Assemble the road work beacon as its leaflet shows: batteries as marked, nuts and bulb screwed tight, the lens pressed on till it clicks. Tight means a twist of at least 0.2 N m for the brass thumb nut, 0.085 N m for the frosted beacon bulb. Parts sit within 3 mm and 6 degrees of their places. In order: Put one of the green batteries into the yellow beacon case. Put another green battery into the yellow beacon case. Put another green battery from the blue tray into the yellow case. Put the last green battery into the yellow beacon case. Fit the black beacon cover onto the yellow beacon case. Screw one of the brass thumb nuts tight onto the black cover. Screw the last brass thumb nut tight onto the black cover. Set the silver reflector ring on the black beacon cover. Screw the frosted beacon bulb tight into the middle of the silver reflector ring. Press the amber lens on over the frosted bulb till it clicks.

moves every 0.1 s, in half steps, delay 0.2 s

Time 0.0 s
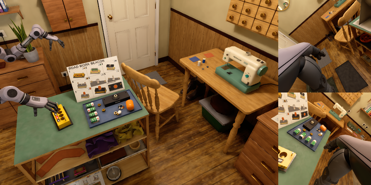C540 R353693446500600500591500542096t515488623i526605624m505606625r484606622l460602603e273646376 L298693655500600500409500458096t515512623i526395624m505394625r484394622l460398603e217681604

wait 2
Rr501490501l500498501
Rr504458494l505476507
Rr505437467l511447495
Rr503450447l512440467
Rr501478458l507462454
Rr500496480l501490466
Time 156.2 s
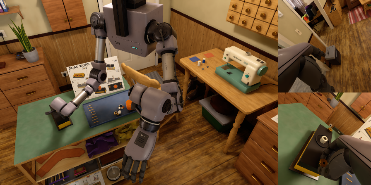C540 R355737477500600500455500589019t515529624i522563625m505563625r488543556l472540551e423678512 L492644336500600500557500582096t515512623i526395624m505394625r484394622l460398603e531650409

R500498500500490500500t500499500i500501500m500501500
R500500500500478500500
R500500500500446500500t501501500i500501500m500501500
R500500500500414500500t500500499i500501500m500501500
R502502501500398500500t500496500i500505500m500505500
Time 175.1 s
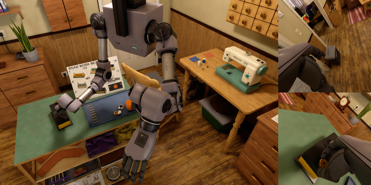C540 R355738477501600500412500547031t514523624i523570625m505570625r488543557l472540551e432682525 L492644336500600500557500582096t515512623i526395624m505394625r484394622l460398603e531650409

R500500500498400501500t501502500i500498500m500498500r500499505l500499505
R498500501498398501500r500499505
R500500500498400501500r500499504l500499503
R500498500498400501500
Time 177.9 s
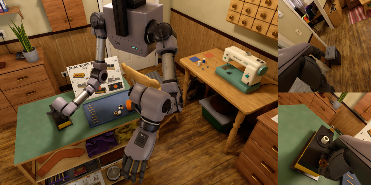C540 R355738477500600500455500589018t514530624i522564625m505562624r488543556l472540551e423678512 L492644336500600500557500582096t515512623i526395624m505394625r484394622l460398603e531650409

hold
hold
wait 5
Rt505524491i499488496m500489495
hold
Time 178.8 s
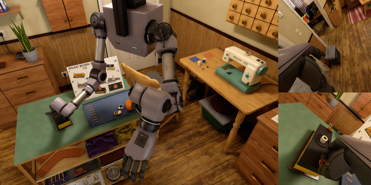C540 R355738477500600500455500589018t514530624i522564625m505562624r488543556l472540551e423678512 L492644336500600500557500582096t515512623i526395624m505394625r484394622l460398603e531650409

hold
hold
Rt503526491m500489495
Rt503523492i499489497m500490496
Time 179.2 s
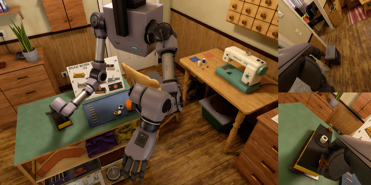C540 R356738477500600500455500589018t515530624i522564625m505562624r488543556l472540551e423678512 L492644336500600500557500582096t515512623i526395624m505394625r484394622l460398603e531650409

Rt501511497i500495499m500495498
R498500501500498500500t501500500i500500499m500500501
R498500501500492500500t500499500i500501500m500501500
R498500501500486500500
R499500498500458500500t500500499i500501500m500501499
R499502498498426501500t500499500i500502500m500502500
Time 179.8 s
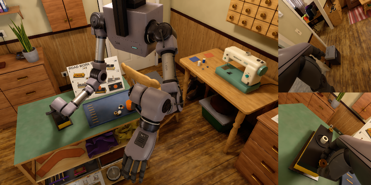C540 R355738477500600500451500587022t515527624i522565625m505563625r488543556l472540551e424678513 L492644336500600500557500582096t515512623i526395624m505394625r484394622l460398603e531650409

R502502501498404501500t500495500i501506500m500506500r500499502l500499501
R502502501500400500500t500492500i501507500m500509500r500499505l500499504
R500500500500398500500t500494500m500507500r500499505l501497505
R500500500498400501500t500501500i500501500m500501500r500499506l501498506
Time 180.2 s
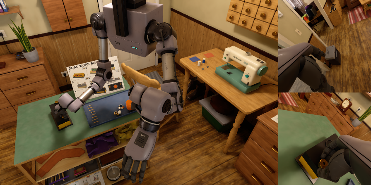C540 R355738477501600500409500543032t515522624i523570625m505570625r488542558l472539552e433683526 L492644336500600500557500582096t515512623i526395624m505394625r484394622l460398603e531650409

R501500502498398501500t500503500i500499500r500499505
R501500502498398501500m500498501r500499504l500500503
R500500500498400501500
R500500500498398501500m500500501r500500501
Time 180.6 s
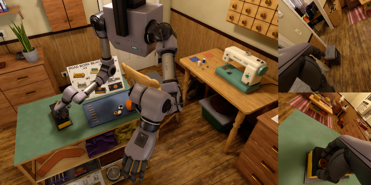C540 R355738477500600501404501472033t515523624i523571625m505571625r489540565l473537558e435684542 L492644336500600500557500582096t515512623i526395624m505394625r484394622l460398603e531650409

R500500500498398499500t500503500i500497500m500497500l500500501
R500500500498398499500t500507500i499494500m500494499
R500498500498428499500t500504500i499491500
Rt500504500i500496500m500495500
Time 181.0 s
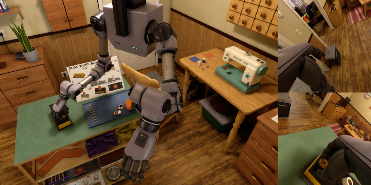C540 R355738477499600501446501416027t515526624i522568625m505568625r489540566l473537559e423682556 L492644336500600500557500582096t515512623i526395624m505394625r484394622l460398603e531650409

Rt500499500i500501500m500496500
Rt500506498i500498499m500499499l500500499
R500500500499506498500t501513496i500494498m500497498r500500497l500500497
R500500500499510498500
